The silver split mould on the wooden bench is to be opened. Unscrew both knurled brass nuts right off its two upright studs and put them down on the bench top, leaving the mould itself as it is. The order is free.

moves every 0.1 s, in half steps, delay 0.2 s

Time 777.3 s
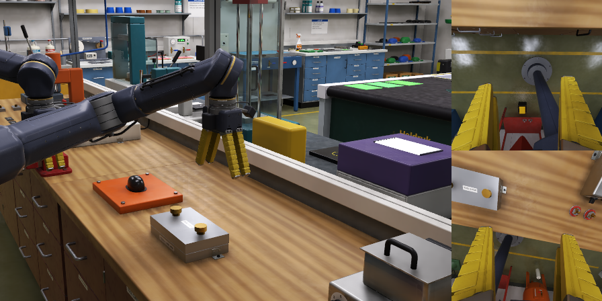C515 R497595554500600500561500421110e421566581 L380601586500600500561500421110e303535625

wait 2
R501500498
R503498495497502498500
R504496491494502498500
R506494487492502497500
R509492484491502496500
R509492480489504495500
R510490478487504494500
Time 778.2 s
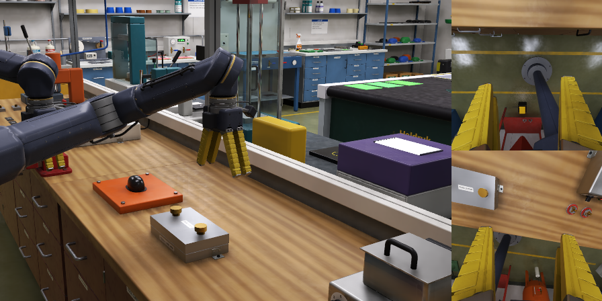C515 R498594551502600495560495420110e422568581 L380601586500600500561500421110e303535625

R512486476485504494500
R511484474483506493500
R513480470481508492500e515528493
R515478469478508490500
R515476469475506490500
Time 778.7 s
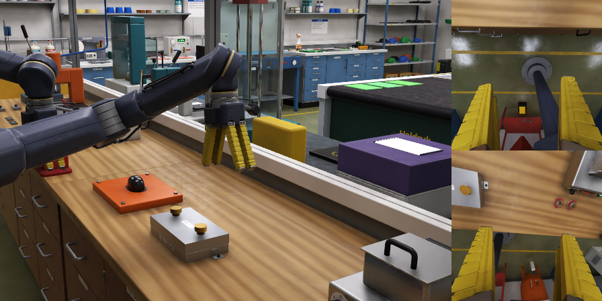C515 R501591545507598482556481419110e425573579 L380601586500600500561500421110e303535625

R512472469474506489500
R511468466472508488500
R510464468470510487500e519540487
R508460471469510485500e520544485
R507458473467510484500e519544484
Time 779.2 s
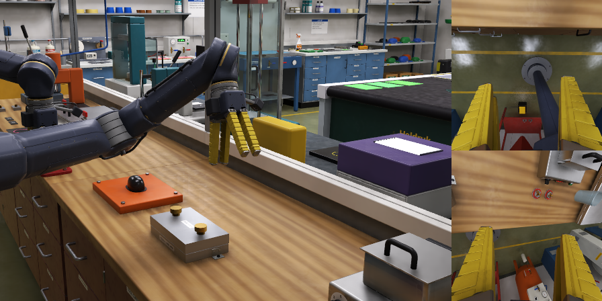C515 R505583536515590458547456423110e429582577 L380601586500600500561500421110e303535625

R503454478464510482500e517544483
R500450483462510481500e517546483
R496448488459510481500e517548480
R493446495458510480500e518548478
R489444505457510477500e518552474
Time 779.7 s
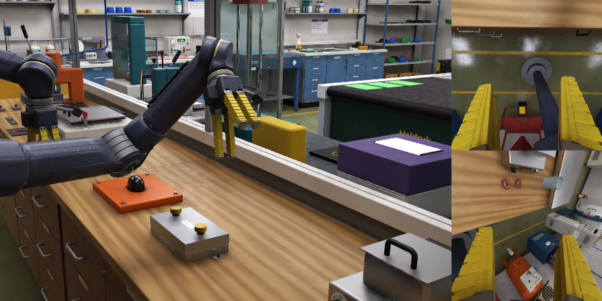C515 R505570530523568430530427439110e433594572 L380601586500600500561500421110e303535625

R485444514456510476500e517554473
R480446522452508474500e516556470
R474450533451508473500e516558467
R469456544449508472500e515558464
R463462557447508471500e515558461
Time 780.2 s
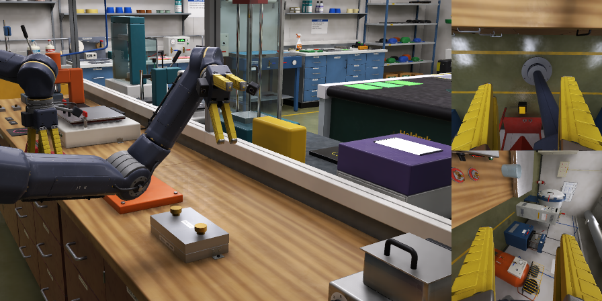C515 R501555534527528408507404473110e438608565 L380601586500600500561500421110e303535625

R456470567446506469500e515558457
R452482576446504469500e515558454
R453490582445500467500e518554449
R461496580445498464500e528546442
R478496570445494464500
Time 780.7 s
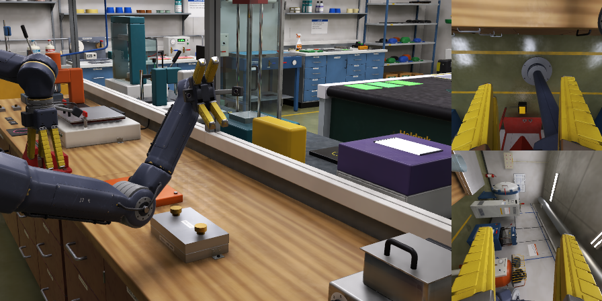C515 R490547552523474406479405521110e442623553 L380601586500600500561500421110e303535624

R499494560446488465500
R515496552448486469500
R523502550448484473500
R530512555444484478500
R530526572434488486500
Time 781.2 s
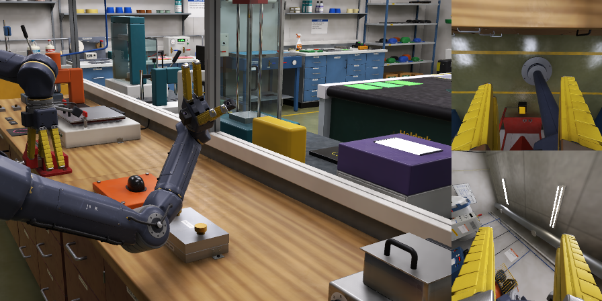C515 R487546569515427433448437558110e455628534 L380601586500600500561500421110e303535625

R515542598423502495500e547492416
R471550621420528493500e536492435
R413546618431554474500e525490457
R371536588455568449500e519486472
R356534553478566434500e519480479
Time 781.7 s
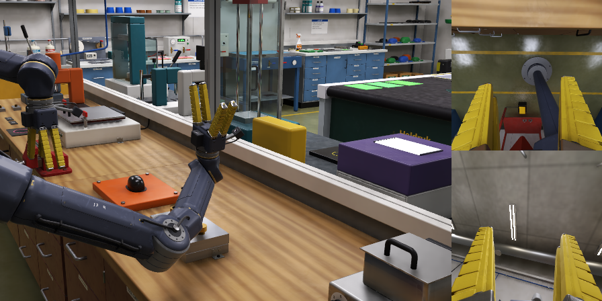C515 R486556595504401490450490586110e465626516 L380601586500600500561500421110e303535625

R358544533494560428500e520476482
R366558524505556423500e519474484
R376574516513552421500e517476485
R385590510522546420500e516474487
R397604504529540420500e517474490
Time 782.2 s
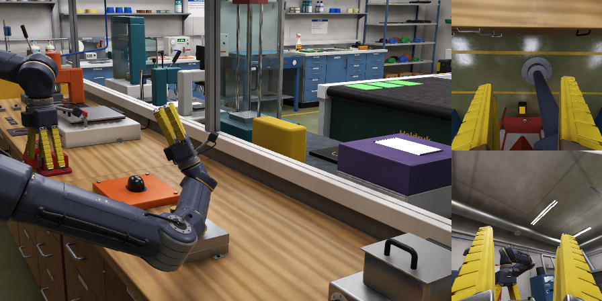C515 R449570607448416515510512599110e469622512 L380601586500600500561500421110e303535625

R413616498534532419500e516474487
R428626491539526420500e516474487
R443628487542518419500e516474487
R457626485542508422500e515474493
R469616488537500426500
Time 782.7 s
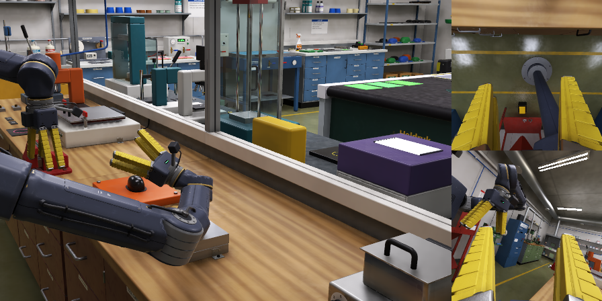C515 R426601607409463521534465587110e473616508 L380601586500600500561500421110e303535625

R478590504522492433500
R482556526503488439500e500460549
R483520549485490448500e492454570
R488502555469498454500e489448575
R497500549458506459500e490448566
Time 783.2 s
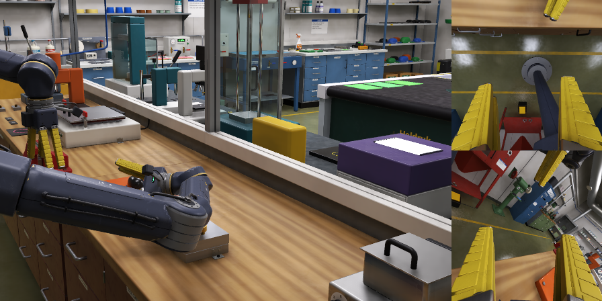C515 R418625609403518514499437578110e474608517 L380601586500600500561500421110e303535624

R505510538453514462500e491454552
R512518528452520467500e493462539
R520522521453524470500e494466530
R525522517455526471500e494468525
R527522514459528471500e494470523
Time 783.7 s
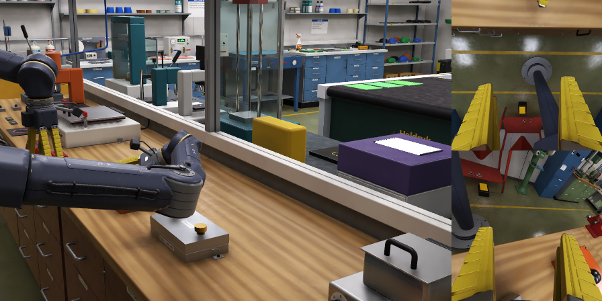C515 R419628619416554507493476597110e471597530 L380601586500600500561500421110e303535624

R530520513462530471500e495470521
R531516512463532472500e495470521
R532512513465534473500e493472520
R535510512468536473500
R538508512471536472500
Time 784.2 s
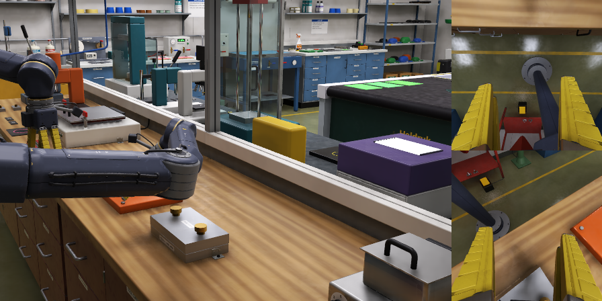C515 R427633623434575503519512597110e470589536 L380601586500600500561500421110e303535624

R538504512475534473500
R536502511478534475500
R536500511481534475500
R538498509483534476500
R535496510484534477500
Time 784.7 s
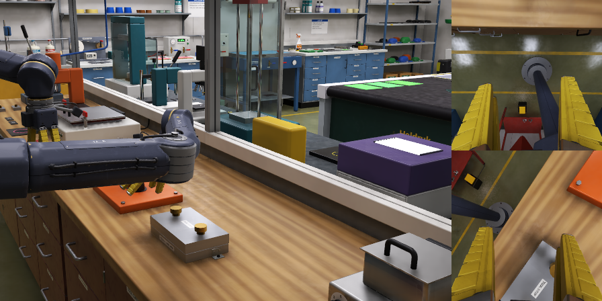C515 R437634626455589502554526580110e468581540 L380601586500600500561500421110e303535624

R535494510486532478500
R535492510489532480500
R531490507492530480500
R531490505492528480500
R530488506493526483500
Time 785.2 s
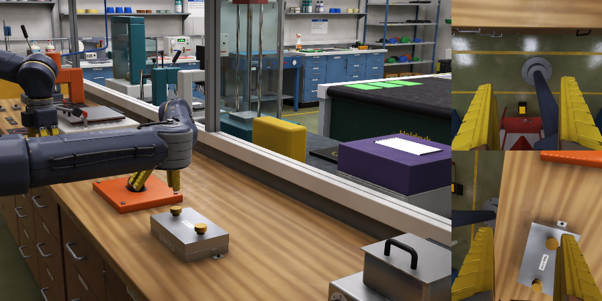C515 R447633629474597501581521555110e467575542 L380601586500600500561500421110e303535625

R528490505494526484500
R525488506498524486500
R523490506498520486500
R521492505496518488500
R519490504498518489500
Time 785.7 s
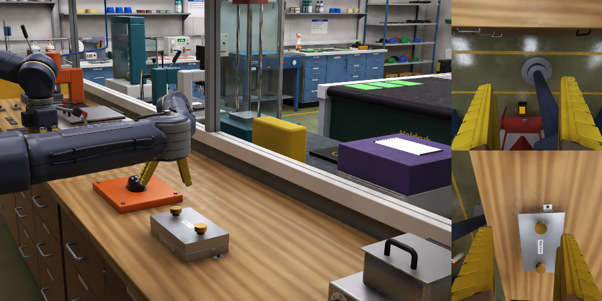C515 R454630630489599501594511533110e466571544 L380601586500600500561500421110e303535625

R515490503500516490500
R513492502500512493500
R510494502499508494500
R510496500499508494500
R506496502501506496500
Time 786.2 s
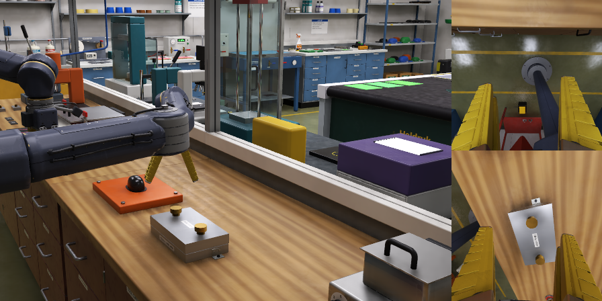C515 R459628631497600500598503519110e465569545 L380601586500600500561500421110e303535625

R504498501
hold
R500500500
hold
hold
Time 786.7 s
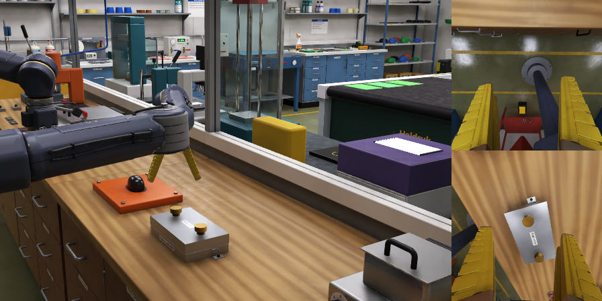C515 R460627631500600500599500516110e465568545 L380601586500600500561500421110e303535625

R501516498500500500460
R501534498500500500460
R503552500498500499460
R503560500500500500460
R504566498500500500460
R505566496500500500465
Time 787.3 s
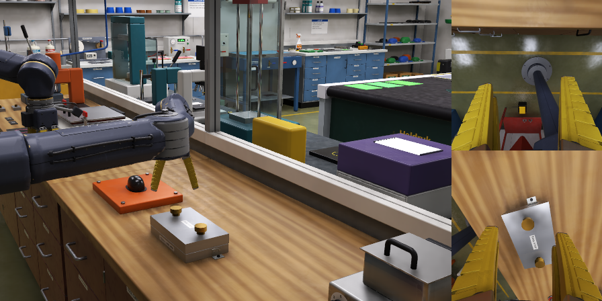C515 R460637631500600500599500516085e465574545 L380601586500600500561500421110e303535624

R501558498
R503550500
R503538500
R501526498
hold
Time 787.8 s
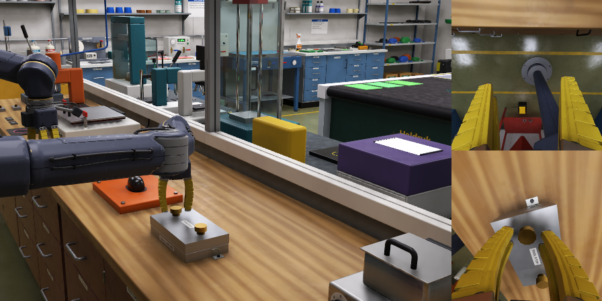C515 R461652631500600499599500516051e464583545 L380601586500600500561500421110e303535625

R500502500
hold
R500500500500502500460
R500500500500502500460
R500500500500500500460
hold
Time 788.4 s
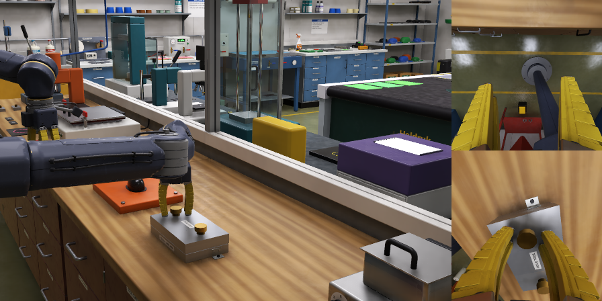C515 R461653631500600500599500515051e464584545 L380601586500600500561500421110e303535625

R500500500500500500460
R500500500500500500463
hold
hold
hold
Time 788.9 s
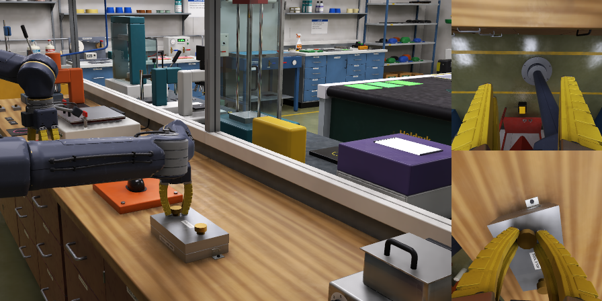C515 R461653631500600500599500516026e464584546 L380602586500600500561500421110e303535625

hold
R502502494
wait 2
R502502494498454499500
R502502494498406499500
R502502494498384499500
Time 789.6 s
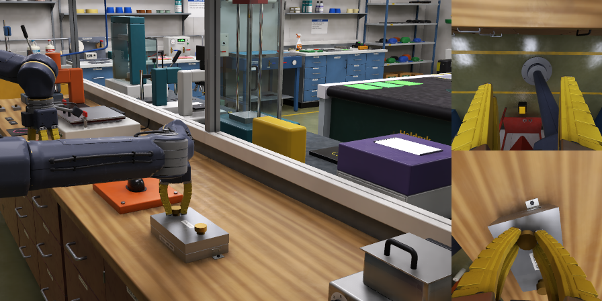C515 R461653632500600500598500520023e464583546 L380602586500600500561500421110e303535624

R500502493500382500500
R500502493500384500500
R500502493498384499500
R500502493498384499500
R500502493498384499500
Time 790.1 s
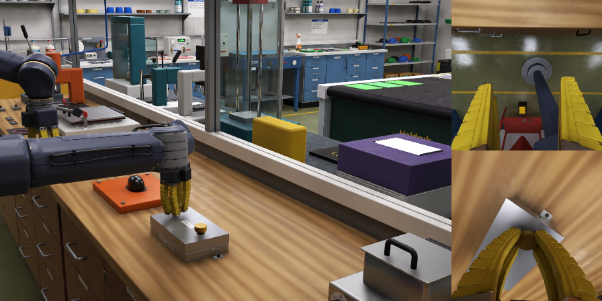C515 R461653632500600501531499595023e464579546 L380602586500600500561500421110e303535625

R499502492498384499500
R500502490499382502500
R500502490497384500500
R500502490498384499500
R500504490498382499500
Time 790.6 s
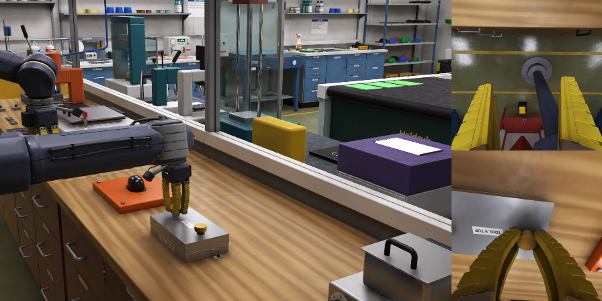C515 R461653632500600501430499572022e464575547 L380602587500600500561500421110e303535625

R500504490497384500500
R502504490497384500500
R502504490497384500500
R502504490497384500500
R502504490498384499500
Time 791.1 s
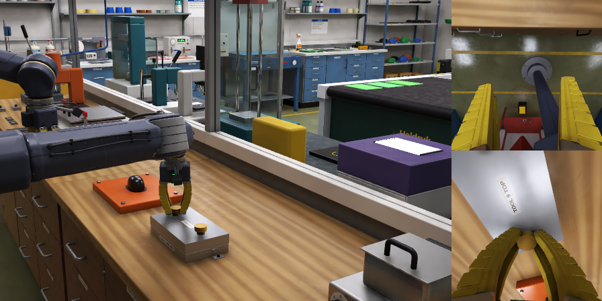C515 R461652632500600502404500472022e463572547 L380602586500600500561500421110e303535624

R502504490498384499500
R502504490497384498500
R502504490497384498500
R502504490498384499500
R502504490498384499500
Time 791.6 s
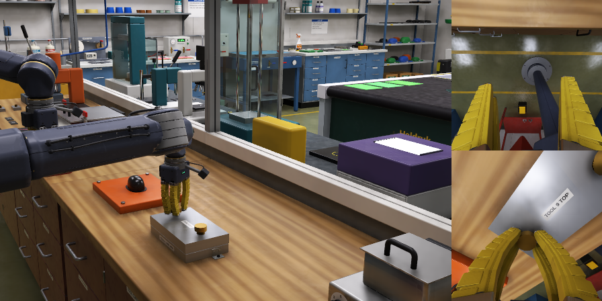C515 R461652632500600501479501402022e463570548 L380602586500600500561500421110e303535624

R502504490498392499500
R501504491498432499500
R501504491498474499500
hold
hold
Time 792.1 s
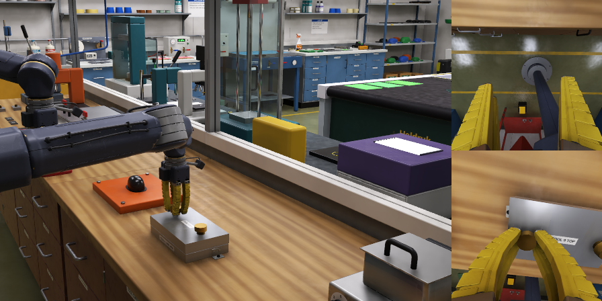C515 R461652632500600501559501419023e462568549 L380602586500600500561500421110e303535625

R501504491497500500520
hold
hold
hold
hold
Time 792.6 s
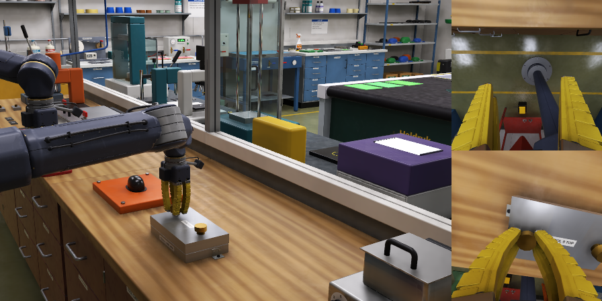C515 R461652632499600500560500420023e462568549 L380602586500600500561500421110e303535625

R501500498
R502500501500508500500
R502500501500548500500 L500500500
R499500502500592500500
R499500502500612500500
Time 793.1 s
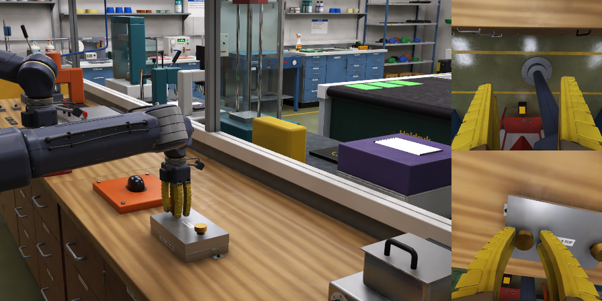C515 R462653631499600500554500416043e462569548 L380601586500600500561500421110e303535625

R499500502500614500500
R499500502500616500500
R499500502500616500500
R500500503500614500500
R500500503500614500500
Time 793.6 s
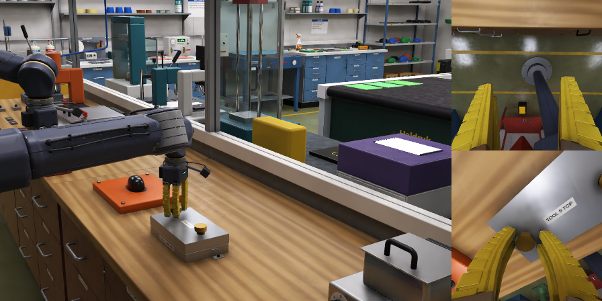C515 R461653631499600500455500411043e463571548 L380601586500600500561500421110e303535624

R500500500498616499500
R500500500500616500500
R500500500500614500500
R501502498500614500500
R499500502500616500500
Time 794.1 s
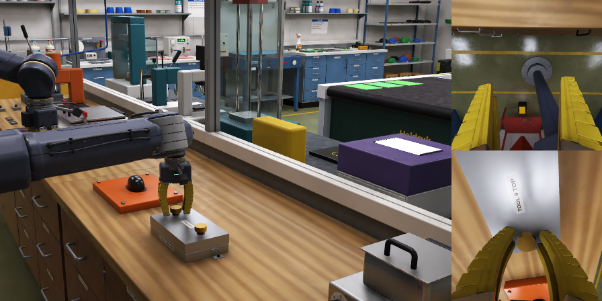C515 R461653632500600500400500498043e463573548 L380601586500600500561500421110e303535625

R500500500500616500500
R500500500500616500500
R500502500498616499500
R499500502500616500500
R499500502500614500500
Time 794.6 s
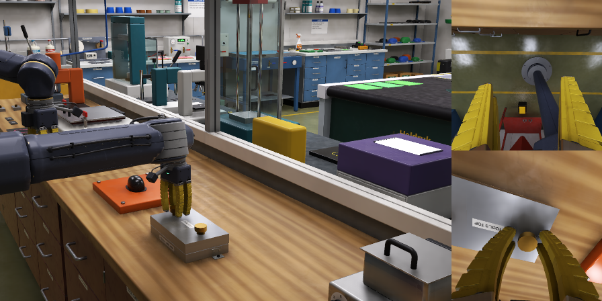C515 R461653631500600500451500587043e463576547 L380601586500600500561500421110e303535625

R501500498500614500500
R498500499500614500500
R500500500498616499500
R500500500500616500500
R500502500500614500500
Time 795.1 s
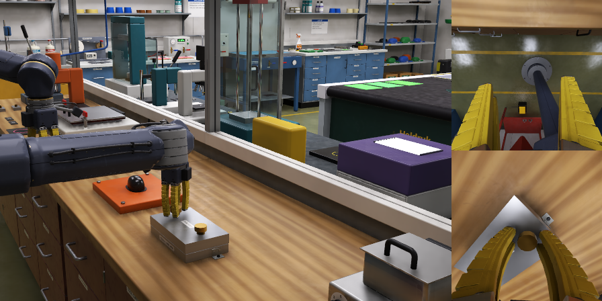C515 R461653632500600500554500584043e464580546 L380601586500600500561500421110e303535625

R500500500500608500460
R497500500500568500460
R500500500500524500460
hold
R500500500500498500461
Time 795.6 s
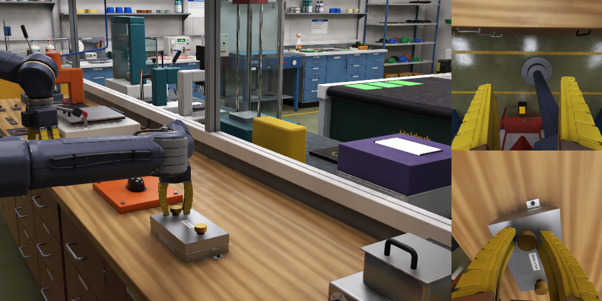C515 R461653632500600500599500516042e464583546 L380601586500600500561500421110e303535624

hold
hold
hold
R501502498500492500500
R501502498500452500500
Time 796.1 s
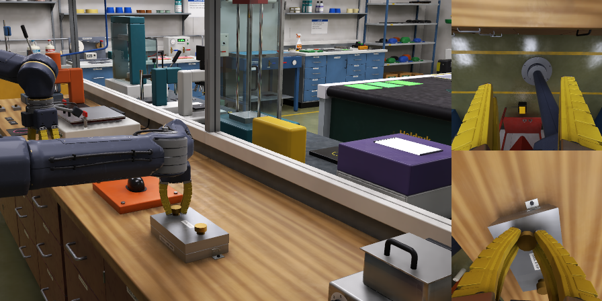C515 R461652632500600500599500516023e464583546 L380601586500600500561500421110e303535624

R501502498498410499500
R500502497498388499500
R500502497500384500500
R498502499500384500500
R500502497500384500500
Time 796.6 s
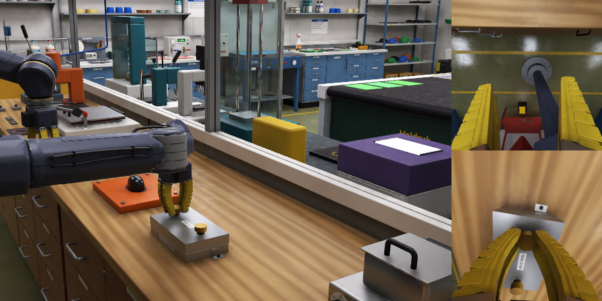C515 R461652632500600500568500574022e464580546 L380602586500600500561500421110e303535624

R500502497500384500500
R500502497498384499500
R500502497498384499500
R500502497500384500500
R500502497500384500500
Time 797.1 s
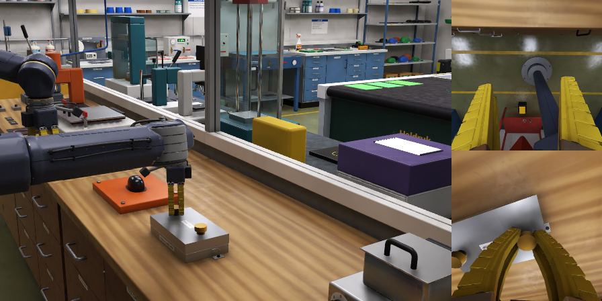C515 R461652632500600500467500594022e463576547 L380601586500600500561500421110e303535624

R500502497500384500500
R500502497500384500500
R500502497500384500500
R500502497500384500500
R500502497500384500500
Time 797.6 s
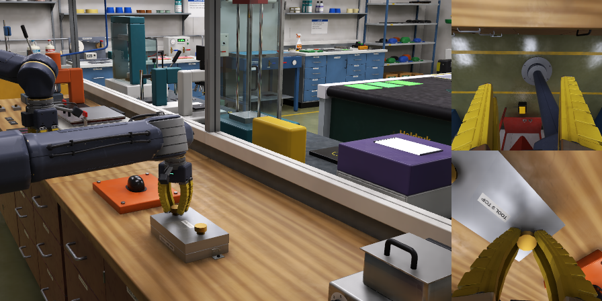C515 R461652632500600501401500515022e463573548 L380601586500600500561500421110e303535624

R500502497500384500500
R500502497500384500500
R500502497500384500500
R501502496498384499500
R500502497498384499500
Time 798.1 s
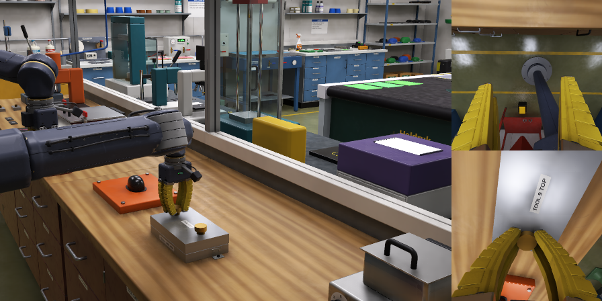C515 R461652632500600501440500420022e463570548 L380601586500600500561500421110e303535624

R500502497499384502500
R501502498499384502500
R501502498500392500500
R501504498498432499500
R501504498498476499500
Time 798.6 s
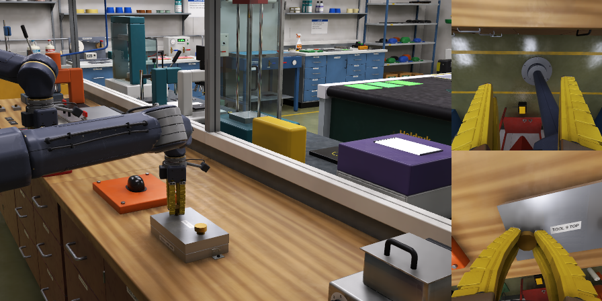C515 R461652632499600500542500409022e462568549 L380601586500600500561500421110e303535624

R501504498500496500500
hold
R501504498500500500522
hold
hold
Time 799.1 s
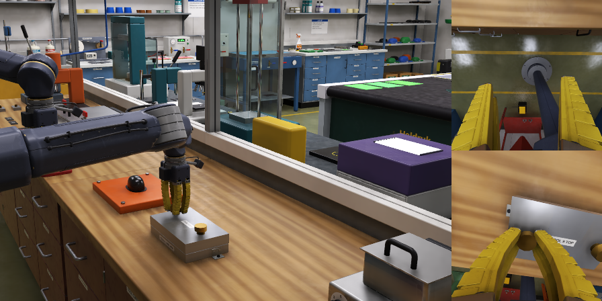C515 R461652632500600500560500420022e462568549 L380601586500600500561500421110e303535624

hold
hold
hold
R500498500500508500500
R500498500500548500500
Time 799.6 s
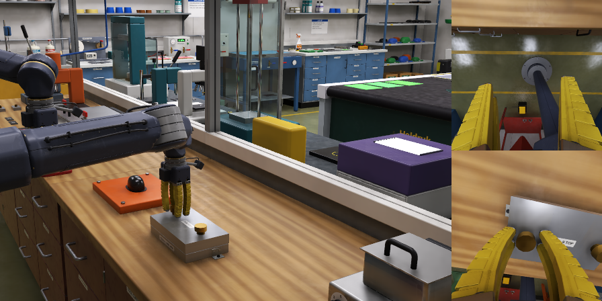C515 R461653632500600500560500420043e462568549 L380601586500600500561500421110e303535625

R500500500500592500500
R500500500500612500500
R500500500500616500500
R497500500500616500500
R499502502500616500500
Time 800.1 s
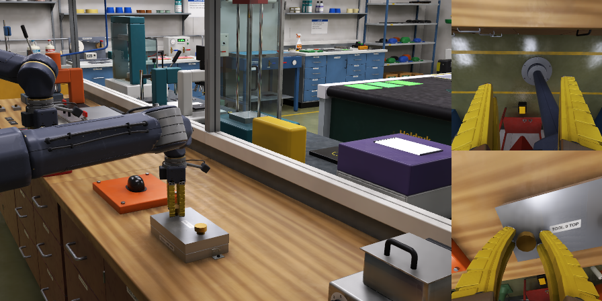C515 R461652632500600500497500400043e462569549 L380601586500600500561500421110e303535624

R500502500500614500500
R500500500500614500500
R500498500500616500500
R500500500500616500500
R500502500500616500500
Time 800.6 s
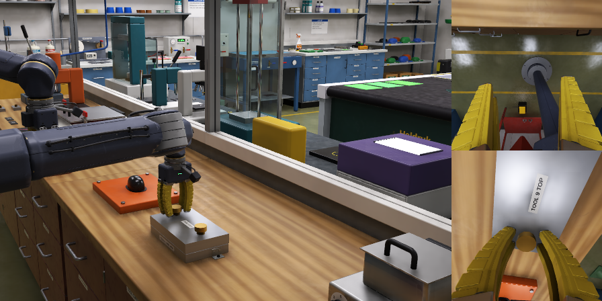C515 R461652632500600500410500456043e463572548 L380601586500600500561500421110e303535624

R501502498500614500500
R500500500500616500500
R500498500500614500500
R500500500500616500500
R500502500500616500500
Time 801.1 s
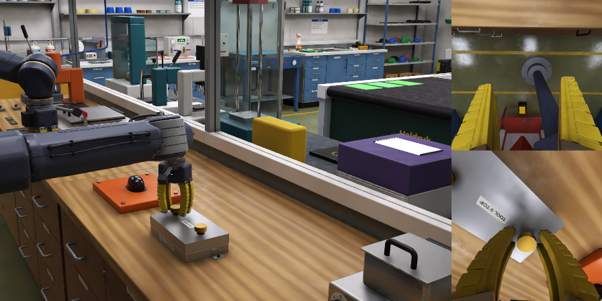C515 R461652632500600500419500559043e463574547 L380601586500600500561500421110e303535624

R500500500500614500500
R500498500498614499500
R498500499500616500500
R499502502500616500500
R500500500500614500500
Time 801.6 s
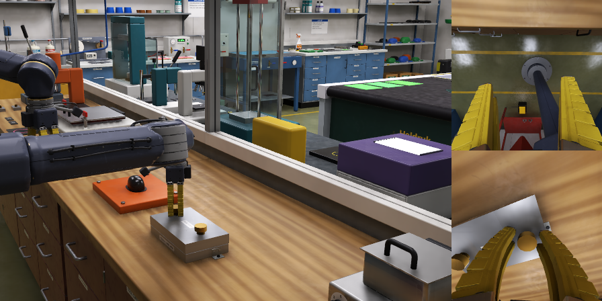C515 R461652632500600500514500599043e464578547 L380601586500600500561500421110e303535624

R499500502500614500500
R500502500498616499500
R500500500498608499460
R500500500500568500460
R501500498500524500460
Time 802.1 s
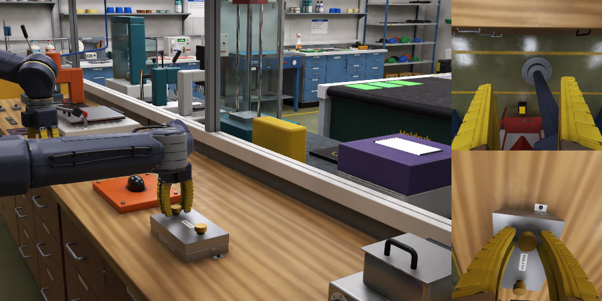C515 R461652632500600500594500535043e463582547 L380601586500600500561500421110e303535624

hold
R500500500500500500466
hold
R500502500500490500500
R498502499500450500500
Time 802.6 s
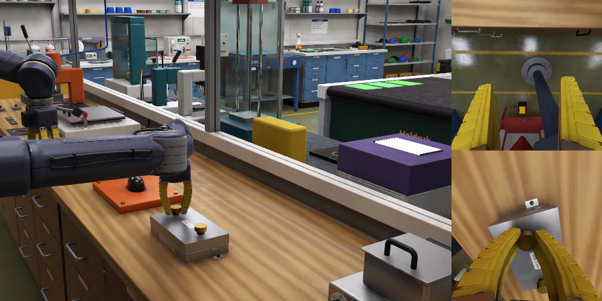C515 R461652632500600500599500515023e463582546 L380601586500600500561500421110e303535624

R498502499500408500500
R498502499500388500500
R498502499500384500500
R498502499500384500500
R498502499498384499500
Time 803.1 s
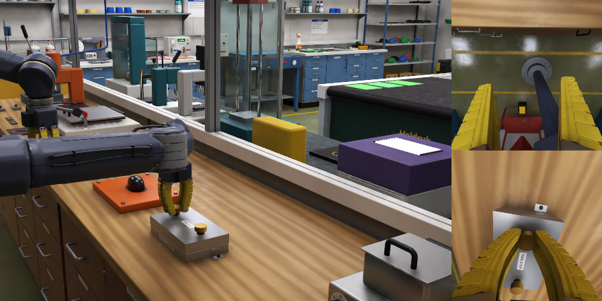C515 R461652632500600500568500574022e464579546 L380601586500600500561500421110e303535624

R498502499498384499500
R498502499500382500500
R498502499500384500500
R498502499500384500500
R498502499500382500500
